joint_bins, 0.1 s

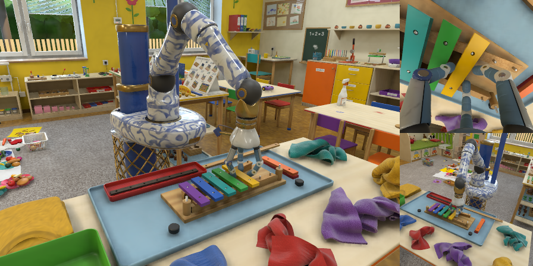R joints 18 41 17 95 -16 46 -74, 554 -49 59, -1 -1 -100, 17 99 -1, 36, tips 0 -33 147, 18 12 146, -20 12 145. Torso joints 464. Base. Camera 1041 -669 466, -70 63 -34, 67 74 1

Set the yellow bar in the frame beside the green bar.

129 126 129 127 129 130 127 68 128 128 128 128 128 128 128 128 128 128 128 128 128
